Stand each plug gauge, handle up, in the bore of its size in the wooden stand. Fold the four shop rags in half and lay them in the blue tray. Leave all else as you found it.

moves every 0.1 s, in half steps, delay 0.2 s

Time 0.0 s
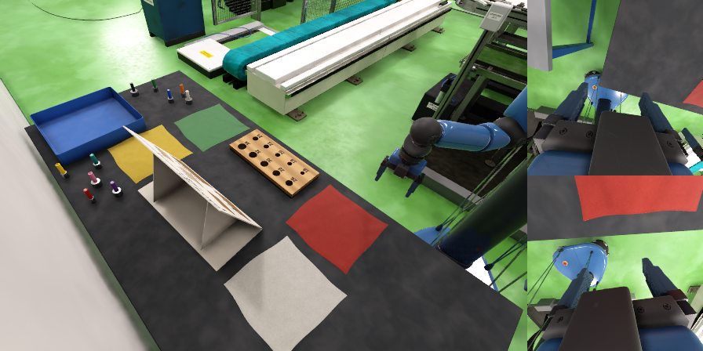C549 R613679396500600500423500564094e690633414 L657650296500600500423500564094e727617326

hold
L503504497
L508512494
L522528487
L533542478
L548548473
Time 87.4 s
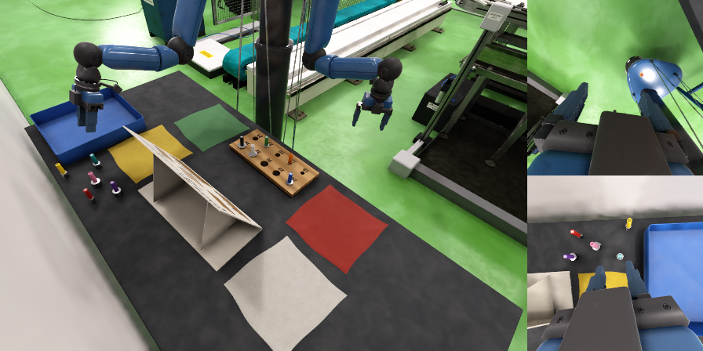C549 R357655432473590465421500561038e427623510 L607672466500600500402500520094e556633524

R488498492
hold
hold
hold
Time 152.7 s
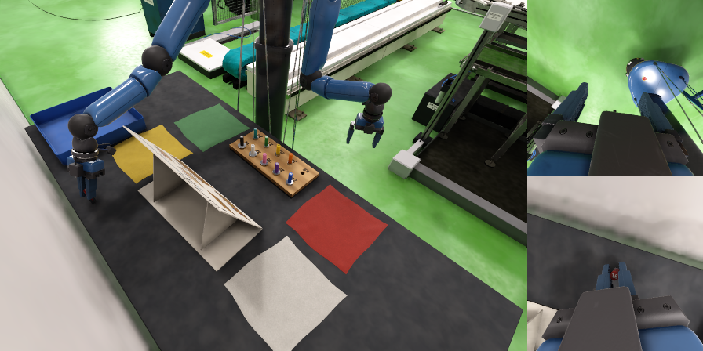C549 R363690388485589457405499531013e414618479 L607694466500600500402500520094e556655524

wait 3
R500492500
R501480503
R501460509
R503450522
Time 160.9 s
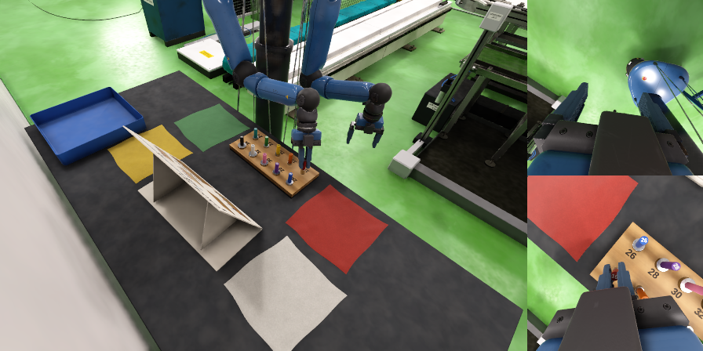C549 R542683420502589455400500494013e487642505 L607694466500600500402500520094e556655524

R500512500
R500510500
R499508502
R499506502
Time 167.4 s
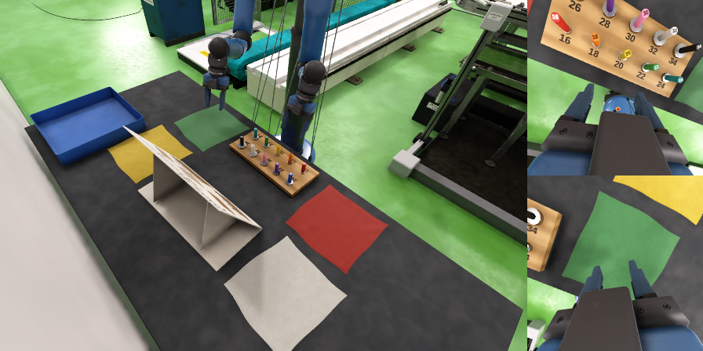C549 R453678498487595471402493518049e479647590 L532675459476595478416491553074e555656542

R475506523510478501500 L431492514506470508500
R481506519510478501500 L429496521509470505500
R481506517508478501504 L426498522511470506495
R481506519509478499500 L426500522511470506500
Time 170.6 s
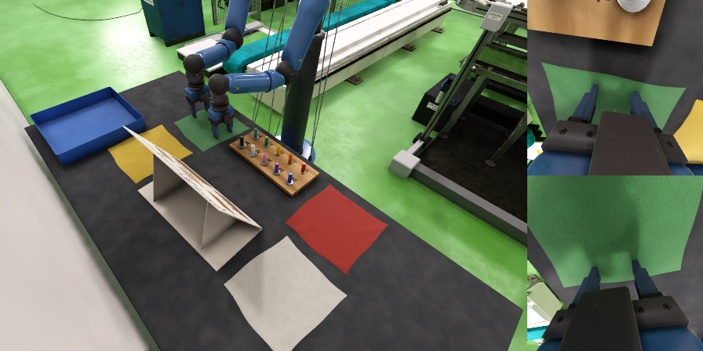C549 R436697513500600500423500436059e469643585 L464698479500600500423500436059e529650525

R500504500
R498508499 L500508500
R499508497 L500506500
R499504497
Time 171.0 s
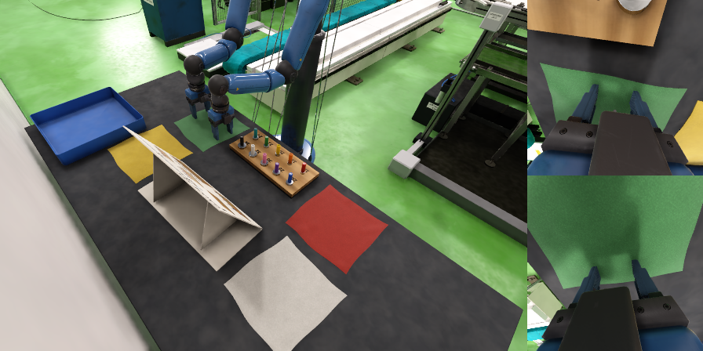C549 R436698513500600500423500436059e469643585 L464699479500600500423500436059e529650524

R500502500
R500502500
hold
hold
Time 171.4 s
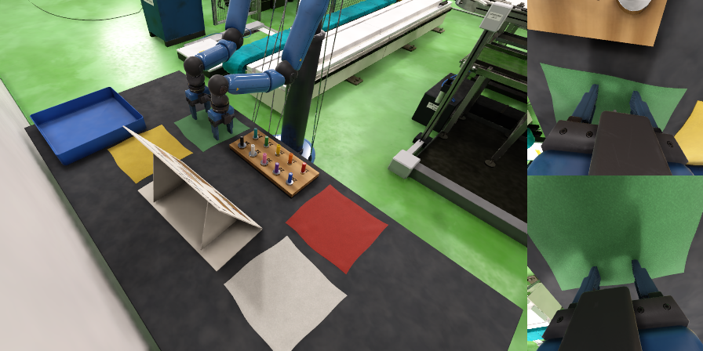C549 R436699513500600500423500436059e469643586 L464699479500600500423500436059e529650525

R498504499
hold
hold
R500506500
R500506500500500500490 L500506500500500500490
R498506499500500500490 L500506500500500500490
R498506499500500500490 L500506500500500500490
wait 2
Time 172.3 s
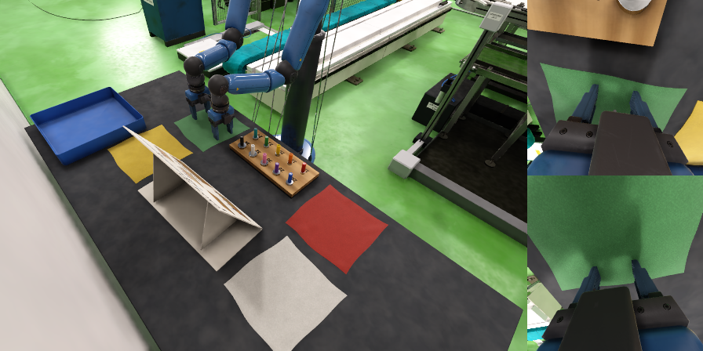C549 R436699513500600500423500436053e469643585 L464699479500600500423500436059e529650524

hold
R500506500500500500492 L500506500502500501492
hold
hold
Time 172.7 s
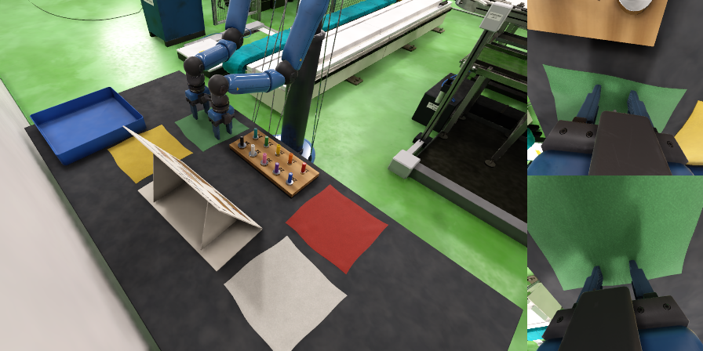C549 R436699513500600500423500436050e469643585 L464699479500600500423500436050e529650525

hold
R498506499500500500490 L500506500500500500490
R498506499500500500490 L500506500500500500490
hold
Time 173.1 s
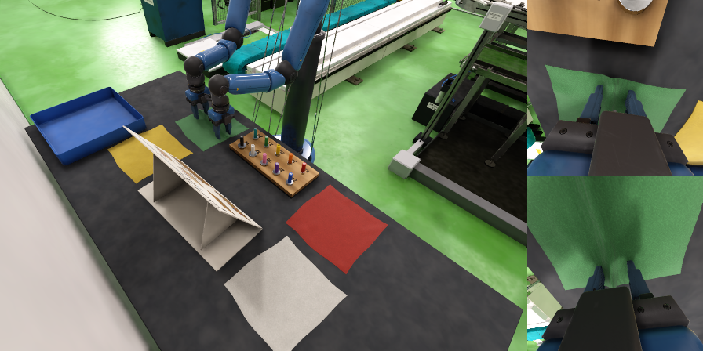C549 R436699513500600500423500436037e469643585 L464699479500600500423500436036e529650524

hold
R498506499500500500492 L499506497500500500492
hold
hold
hold
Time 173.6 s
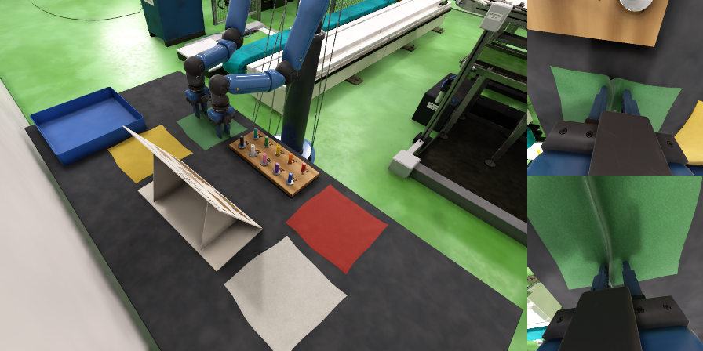C549 R436699513500600500423500436027e469643585 L464699479500600500423500436027e529650525

R498508499500500500490 L498506499500500500490
R498508499500500500490 L498504499500500500490
R500506500
L500506500
R498506499500500500493 L500506500500500500494
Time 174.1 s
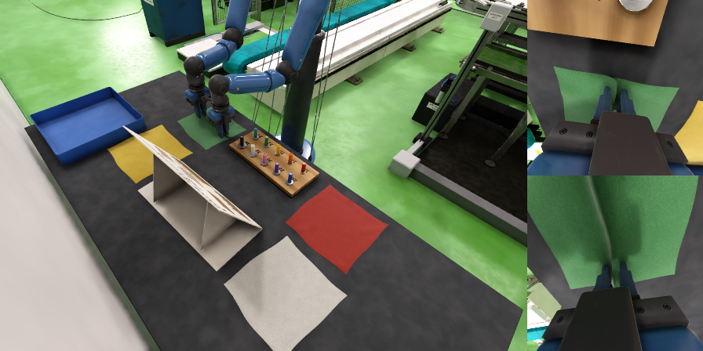C549 R436699513500600500423500436018e469643585 L464699479500600500423500436018e529650525

R498508499
hold
R498506499500500500504
R498506499500500500490
R498508499
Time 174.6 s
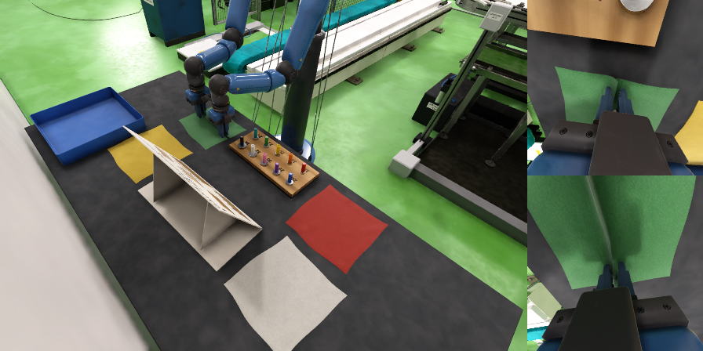C549 R436699513500600500424500436013e469643585 L464699480500600500423500436013e529650525

R498508499500500500494 L499504497500500500494
R498508499500500500493 L499504497500500500494
R498508499500500500493 L497506497
R497508501501500498495
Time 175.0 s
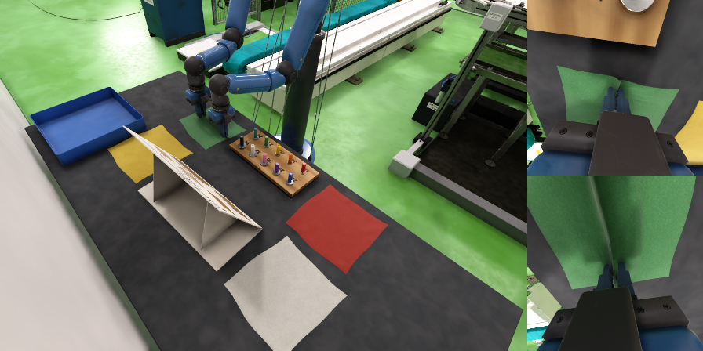C549 R436699513500600500424500435010e469643585 L464699480500600500423500436005e529650525

hold
L497504497
hold
hold
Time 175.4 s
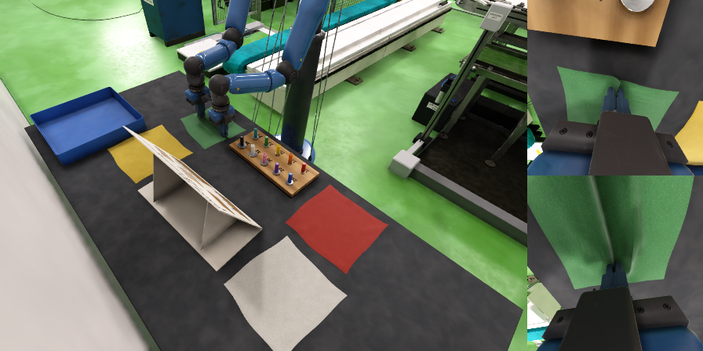C549 R436699513500600500424500435004e469643585 L464699480500600500423500436005e529650525

L497506497
hold
hold
R497510501 L497504497
hold
hold
R497508501 L497506497
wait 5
L497504497
hold
R497510501
L499506497
R497508501
hold
hold
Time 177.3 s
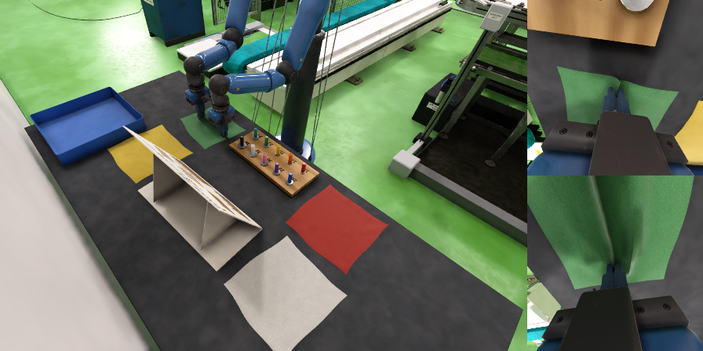C549 R436699513500600500424500435003e469643585 L464699480500600500423500436005e529650525

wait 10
L499504497
hold
L497506497
hold
hold
hold
hold
R499510502
L499504497
R497508501
L497506497
hold
hold
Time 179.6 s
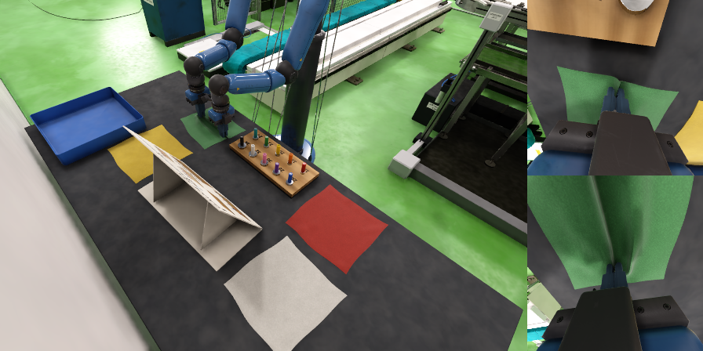C549 R436699513500600500424500435003e469643585 L464699480500600500423500436005e529650525

R497510501
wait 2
R499506502 L499502497
R499500502499500502500 L497496497
R497490501 L497486497499498502495
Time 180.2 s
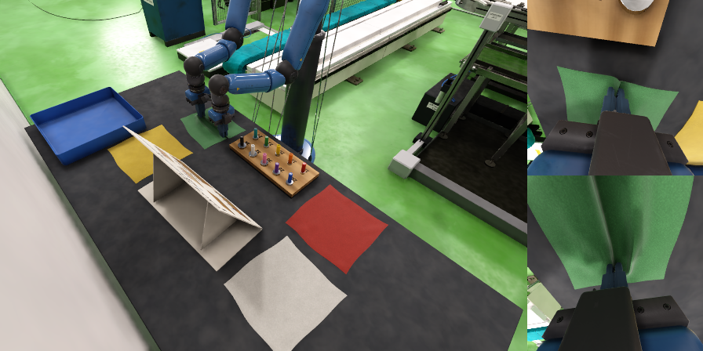C549 R436699513500600500424500435003e469643585 L464699480500600500423500436005e529650525

R497476501499502504500 L499474497499498504500
R500462500495502507500 L500462500495500507500
R502456501495500509500 L500454500493500508500
R498450499492500510500 L498448499492500510500
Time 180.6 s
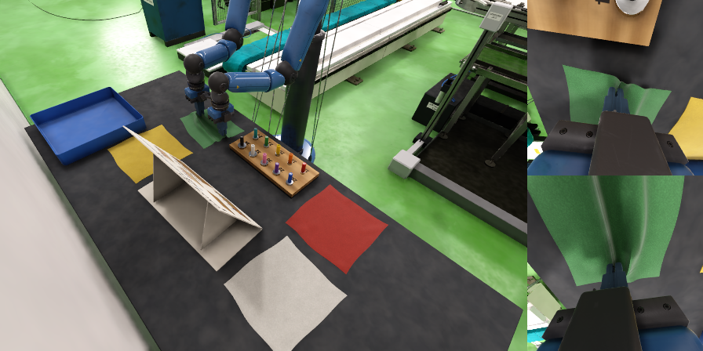C549 R436695512498600498423497436003e469644586 L464695479498600499424498435002e529650525

R495446496490500511500 L495446496490500511500
R494444494488500515500 L494446494488500515500
R491444495488500517500 L492446493488500517500
R489444494488500517500 L490444492486500514500
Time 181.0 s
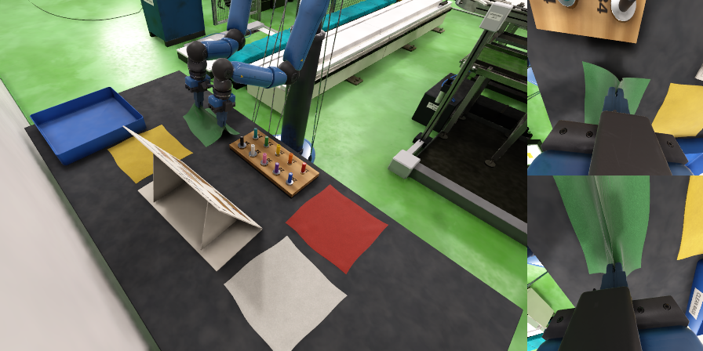C549 R435684512490599491424486436003e471645588 L463683478490599492424487436002e531651526

R487444493488500515500 L486444493486500514500
R484446492486500516500 L482444491486500516500
R480448491486500516500 L480446491486500516500
R480450491488500515500 L482450491488500515500
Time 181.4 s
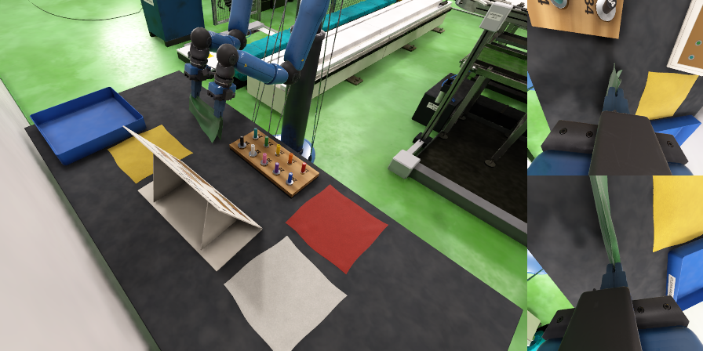C549 R433673511479596483426473438003e473646589 L461672477479596483426473438002e532651527

R484454492491500514500 L484454492489500513500
R487462493492500512500 L486462493490500511500
R489470494492500510500 L489470494493500508500
R493480495 L492482497496500505500
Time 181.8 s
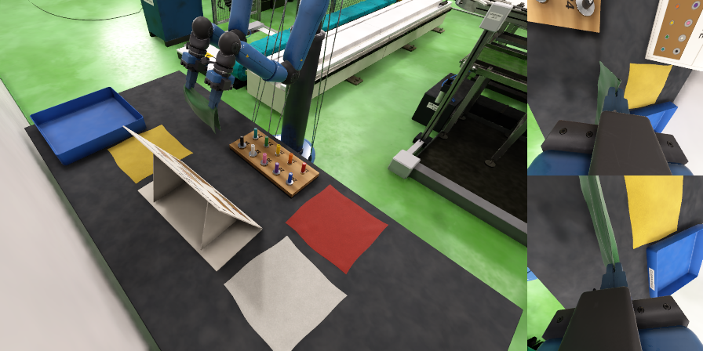C549 R429660508468591473431458442003e473646589 L456660475468591473431458441002e531651527

R494488498497500503500 L496490499497500503500
L498494499
L500498500499500502500
hold
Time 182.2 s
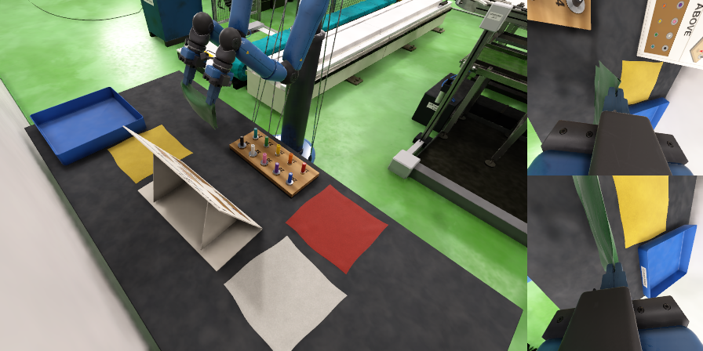C549 R427657508464588470432453443003e473646589 L455656474465589470432454443002e530651527

hold
hold
hold
R500498500
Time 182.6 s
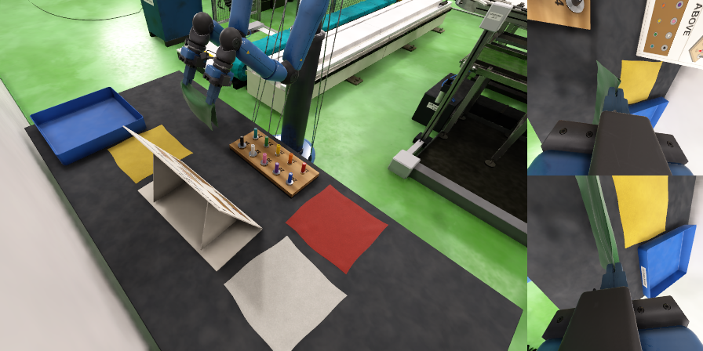C549 R427657508464588470432453443003e473646589 L455656474464588470433453443002e531651527

hold
hold
hold
hold
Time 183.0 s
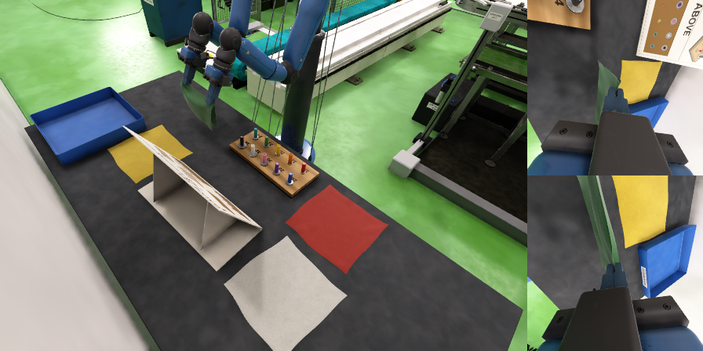C549 R427657508464588470432453443003e473646589 L455656474464588470433453443002e531651527

hold
hold
hold
hold
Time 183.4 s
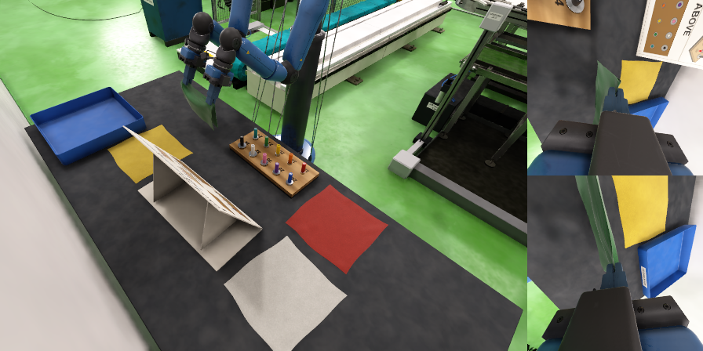C549 R427656508464588470432453443003e473646589 L455656474464588470433453443002e531651527

hold
hold
B502500500
B506499499
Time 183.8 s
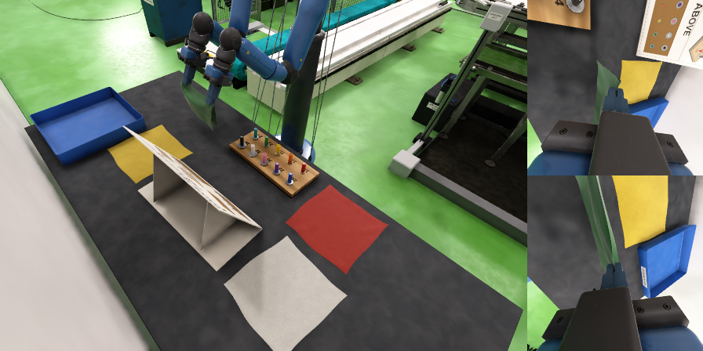C549 R427656508464588470432453443003e473646589 L455656474464588470433453443002e531651527

B512497499
B517496500
B521495500
B524494499
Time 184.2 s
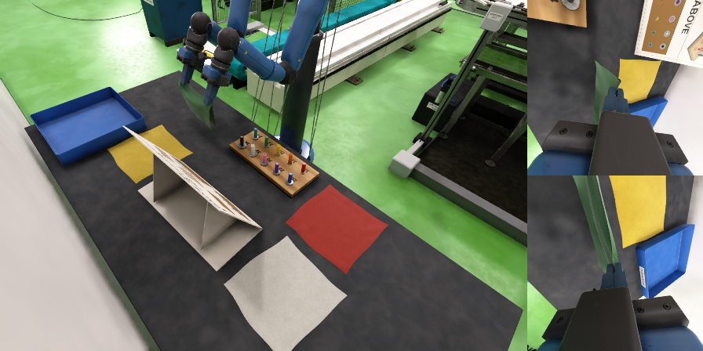C549 R424656506464588470432453443003e471646588 L452656473464588470433453443002e528651526

B528493499
B531493499
R500500500 B533492498
B534492498
